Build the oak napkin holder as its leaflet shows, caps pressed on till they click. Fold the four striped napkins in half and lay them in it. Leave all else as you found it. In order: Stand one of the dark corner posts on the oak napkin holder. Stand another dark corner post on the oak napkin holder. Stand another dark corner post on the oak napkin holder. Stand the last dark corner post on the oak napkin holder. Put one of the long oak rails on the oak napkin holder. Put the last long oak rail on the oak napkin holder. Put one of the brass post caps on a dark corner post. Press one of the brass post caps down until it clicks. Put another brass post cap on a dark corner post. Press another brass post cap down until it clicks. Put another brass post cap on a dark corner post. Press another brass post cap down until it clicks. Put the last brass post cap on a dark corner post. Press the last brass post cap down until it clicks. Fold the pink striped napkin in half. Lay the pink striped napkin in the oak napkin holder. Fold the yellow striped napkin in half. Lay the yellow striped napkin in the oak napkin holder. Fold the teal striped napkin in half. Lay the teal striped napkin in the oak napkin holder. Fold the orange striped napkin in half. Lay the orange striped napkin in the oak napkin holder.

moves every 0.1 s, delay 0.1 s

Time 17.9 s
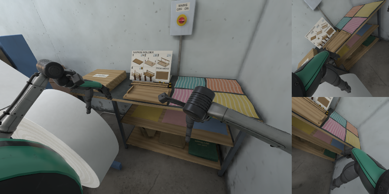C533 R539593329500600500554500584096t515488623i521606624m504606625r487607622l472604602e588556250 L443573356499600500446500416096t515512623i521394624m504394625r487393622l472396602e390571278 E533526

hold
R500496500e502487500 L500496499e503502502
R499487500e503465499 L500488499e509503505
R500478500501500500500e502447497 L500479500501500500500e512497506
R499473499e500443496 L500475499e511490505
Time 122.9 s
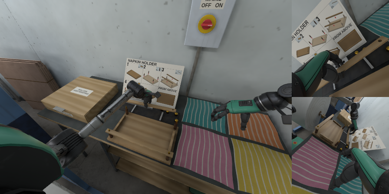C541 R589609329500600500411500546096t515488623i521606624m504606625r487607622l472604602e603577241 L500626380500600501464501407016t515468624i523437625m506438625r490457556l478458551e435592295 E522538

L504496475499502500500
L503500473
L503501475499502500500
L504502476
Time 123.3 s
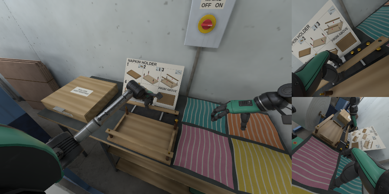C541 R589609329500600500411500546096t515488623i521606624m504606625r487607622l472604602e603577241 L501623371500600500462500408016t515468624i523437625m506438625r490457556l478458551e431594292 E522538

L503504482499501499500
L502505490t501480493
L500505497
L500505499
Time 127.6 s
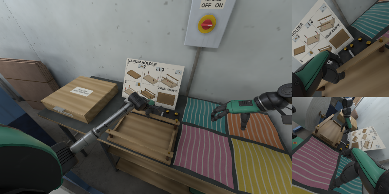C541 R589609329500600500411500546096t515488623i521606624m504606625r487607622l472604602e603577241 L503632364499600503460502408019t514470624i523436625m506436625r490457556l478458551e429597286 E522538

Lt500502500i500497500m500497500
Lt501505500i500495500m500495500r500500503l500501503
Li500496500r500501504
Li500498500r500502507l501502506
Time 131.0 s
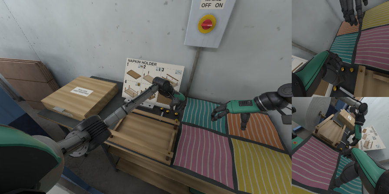C541 R589609329500600500411500546096t515488623i521606624m504606625r487607622l472604602e602577241 L542623364499600500406499466031t515476624i523430625m506431625r490460566l479461560e456585304 E522538

L504528500500501499500
L501530500
L500529500
L500528500
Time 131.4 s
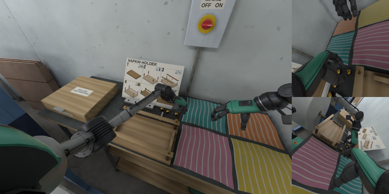C541 R589609329500600500411500546096t515488623i521606624m504606625r487607622l472604602e603577241 L544633364500600500405500470031t515476624i523430625m506431625r490460566l479461560e459586303 E522538

L500523500
L500517499
L500512499
L499509500
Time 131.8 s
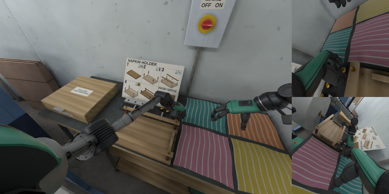C541 R589609329500600500411500546096t515488623i521606624m504606625r487607622l472604602e602577240 L544643364500600500405500470031t515476624i523430625m506431625r490460566l479461560e461587301 E522538

L500507500
L500505500
L500503500
hold
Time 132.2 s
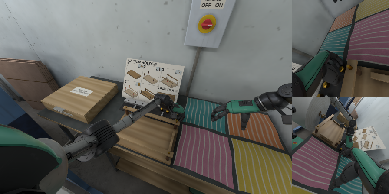C541 R589609329500600500411500546096t515488623i521606624m504606625r487607622l472604602e603577241 L544647364500600500405500470031t515476624i523430625m506431625r490460566l479461560e462587301 E522538

hold
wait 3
Lt500495500i500504500m500505500
Lt500490500i500509500
Li500509500
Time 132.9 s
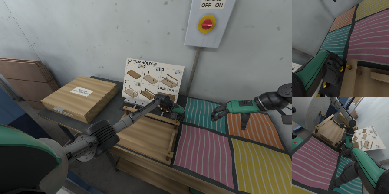C541 R589609329500600500411500546096t515488623i521606624m504606625r487607622l472604602e603577241 L544647364500600500405500470030t515476624i523431625m506431625r490460566l479461560e462587301 E522538

Lt500497500i500504500m500505500
Lt500502500i500499500m501500500
Lt500496499i500501500m500502499r500500499l500500499
Lt501488497i499506499m500505498r500500497l500500497
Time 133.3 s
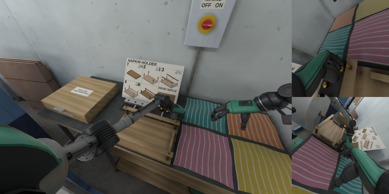C541 R589609329500600500411500546096t515488623i521606624m504606625r487607622l472604602e603577241 L544647364500600500405500470018t515470624i523437625m506437625r490460566l479461560e462587301 E522538

Lt501484495i499508498m500507497l501500497
Lt501487496m500506498r500500497
Lt501487496i499508497m500506498r500500497l501499497
Lt501490497i499507498m500505499
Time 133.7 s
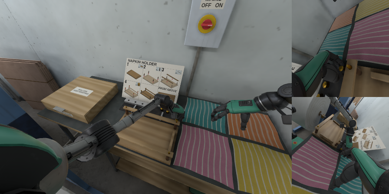C541 R589609329500600500411500546096t515488623i521606624m504606625r487607622l472604602e603577241 L544647364500600500405500470012t515466623i523438625m506439624r490460563l479461557e462587301 E522538

Lt501492498i499506498m500504499r500500497
Lr500499497l500500498
Ll500500498
Lr500499497l500500498
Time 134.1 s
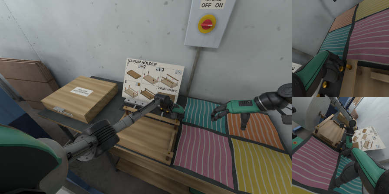C541 R589609329500600500411500546096t515488623i521606624m504606625r487607622l472604602e603577241 L544647364500600500405500470013t515466624i523439625m507439625r490460560l479460554e462587301 E522538

hold
L500498499
L500496499i499505499r500499499l500499499
L500494500
L499490500
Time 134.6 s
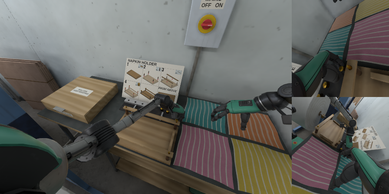C541 R589609329500600500411500546096t515488623i521606624m504606625r487607622l472604602e603577241 L544646364500600500405500470013t515467624i523439625m507439625r490459557l479460552e462588301 E522538

L499485500t502491497r499499499l500499499
L499478500
L500471500
L500466500
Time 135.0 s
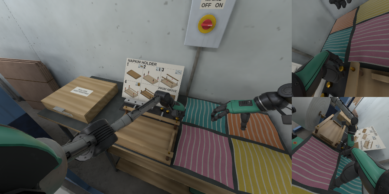C541 R589609329500600500411500546096t515488623i521606624m504606625r487607622l472604602e603577240 L544640364500600500405500470013t516466624i523438626m507439625r490458556l478458551e460587301 E522538

L500465500
L499467498500499500500
L498471495499497500500
L497479490499493500500
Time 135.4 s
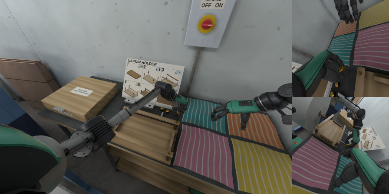C541 R589609329500600500411500546096t515488623i521606624m504606625r487607622l472604602e603577241 L544628364500600500405500469013t516466624i523438626m507439625r490458556l478458551e458585304 E522538

L495489487500489500500r500499500e486507496
L494497483500486500500t501490497i499507498
L494499482500485499500t501488497m499505498
L495499482500485499500t501487496i499508497
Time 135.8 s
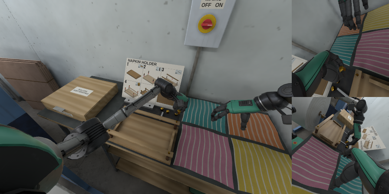C541 R589609329500600500411500546096t515488623i521606624m504606625r487607622l472604602e603577241 L542621359500600501410501456013t516466624i523438626m507439625r490457556l478458551e453588302 E522538

L494500482500485499500
L494501483500486500500t501486496i499509497m500506498
L495501485500488500500
L497501489500492500500
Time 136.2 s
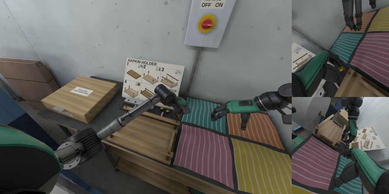C541 R589609329500600500411500546096t515488623i521606624m504606625r487607622l472604602e603577241 L540621353502600501420502439012t515466624i524439625m506440625r490457556l478458551e448593296 E522538

hold
L500501499t501489496i499507498m500505498
L500501500t501491497i499506498m500504498
Lt501492498
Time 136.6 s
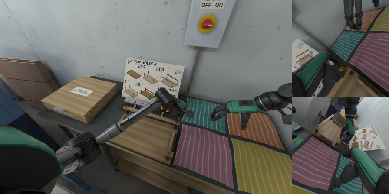C541 R589609329500600500411500546096t515488623i521606624m504606625r487607622l472604602e603577241 L539621349501600501427502432012t515466624i524439625m506440625r490457556l478458551e448595294 E522538

Lt501492498m500503499
hold
Li499505499
hold
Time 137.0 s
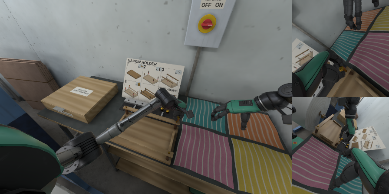C541 R589609329500600500411500546096t515488623i521606624m504606625r487607622l472604602e603577241 L539622349501600501426502432012t515467624i524439625m506440625r490457556l478458551e448595294 E522538

hold
L500500500t501493498
L500501500t501494498i499504499m500502499l500500501
L500503500499500500500t501495499r500500501
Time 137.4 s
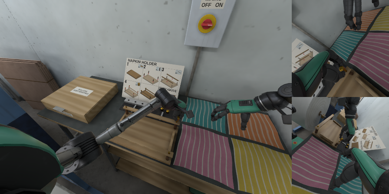C541 R589609329500600500411500546096t515488623i521606624m504606625r487607622l472604602e603577240 L539622349501600501426502432013t515467624i524439626m506440625r490457556l478458551e448595294 E522538

L500504500l501501502
L499504500r500501502
L499504500499500500500t501494498
L499503500
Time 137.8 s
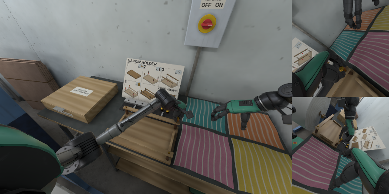C541 R589609329500600500411500546096t515488623i521606624m504606625r487607622l472604602e603577240 L539623349501600500426501432013t515467624i524439626m506440625r490457557l478459552e448595294 E522538

L500502500t501495499i499503499m500501500
L500502500t501494499i499504499l500500501
L500503500t501492498i499505498m500503499l500499500
L500503500r500499499l500499499
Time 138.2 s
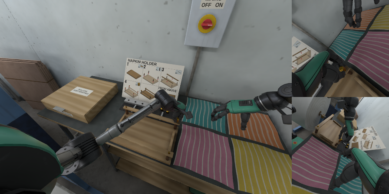C541 R589609329500600500411500546096t515488623i521606624m504606625r487607622l472604602e603577240 L539625349501600500426501432013t516467624i524439626m506439625r490458558l478459553e448595294 E522538

L500503500t501494498i499504499m500502499
L500503500
L500503500l501501500
L500504500t501493498i499505498
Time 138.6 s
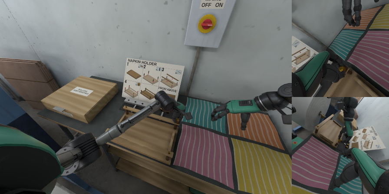C541 R589609329500600500411500546096t515488623i521606624m504606625r487607622l472604602e603577241 L539626349501600500426501432013t516467624i524438626m506439625r490457557l478458552e448595293 E522538

L500504500m500503499
L500503500t501492498r500500499l500499499
L500503499t501490497i499506498m500504498
Lt501487496i499507498m500505498
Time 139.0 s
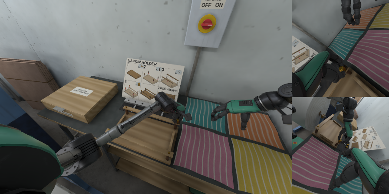C541 R589609329500600500411500546096t515488623i521606624m504606625r487607622l472604602e603577241 L539627349501600500426501432013t516467624i524439625m506440625r490457557l479459552e448596293 E522538

hold
Lt502486496i499508498
hold
hold
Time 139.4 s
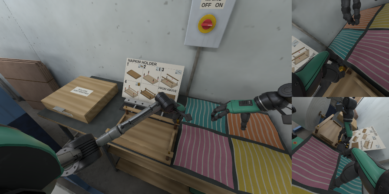C541 R589609329500600500411500546096t515488623i521606624m504606625r487607622l472604602e603577241 L539628349502600500426501432012t515466624i524439625m507440624r490457557l478458551e448596293 E522538

Lt501493498i499504499m500503499
Lt500501500i499500500m500501500
Li500499500m500499500
Lt500502500i500498500m500498500
Lt500502500i500498500m500497500
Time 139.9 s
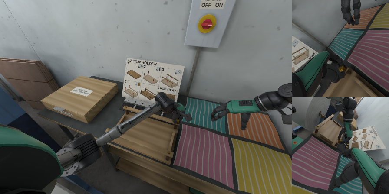C541 R589609329500600500411500546096t515488623i521606624m504606625r487607622l472604602e603577241 L539628349501600500426501432014t515468624i524438626m507440625r490457557l478458551e448596293 E522538

hold
Li500498500
hold
hold
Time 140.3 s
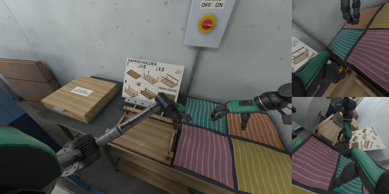C541 R589609329500600500411500546096t515488623i521606624m504606625r487607622l472604602e603577241 L539628349501600500426501432018t515470624i524436625m507437625r490457557l478458551e448596293 E522538

hold
L500498500
L500496500
L500493501m500499500r500501502l500501501
